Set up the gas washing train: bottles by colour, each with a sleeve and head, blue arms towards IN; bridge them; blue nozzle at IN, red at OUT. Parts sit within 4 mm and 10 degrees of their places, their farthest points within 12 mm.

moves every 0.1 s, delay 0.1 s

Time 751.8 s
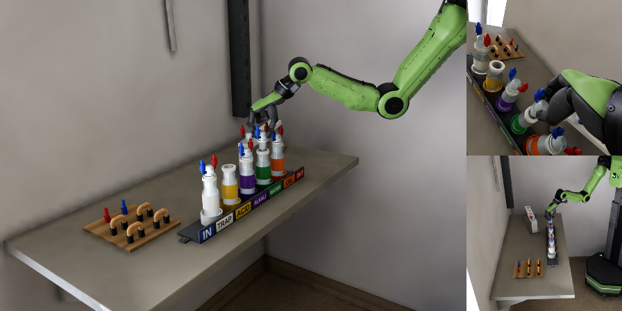C519 R519593559498600499403498524018t516531624i523564625m507563625r490543556e613569554

R500510500
R501512500
R501514500
R500515500500499499500
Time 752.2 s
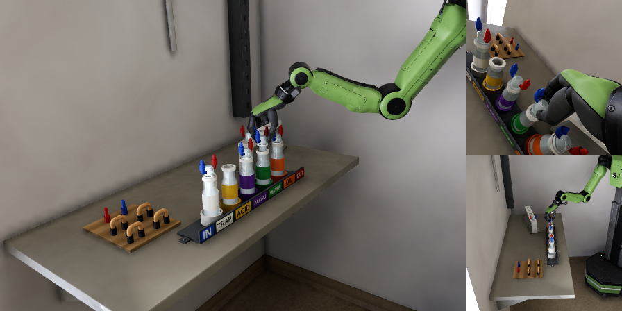C519 R519596559497600499403497524018t516531624i523564625m507563625r490543556e614569554

R500516499
R500515499
hold
R501507500
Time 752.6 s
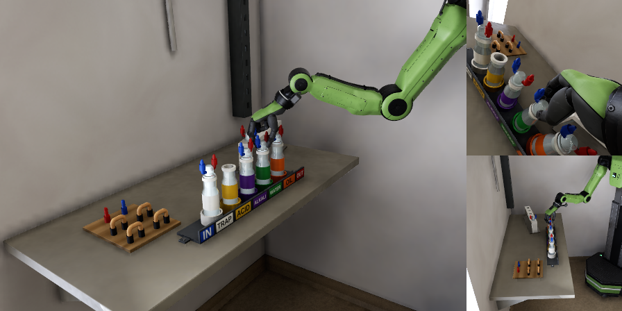C519 R519600559497600500403497523018t516531624i523564625m507563625r490543556e615570554

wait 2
R500503499t501512496i499493498m500494498
R501500499t501500500i500499500m500499500
R500500500t500499500i500501500m500501500
Rt500498500i500503500m500503500
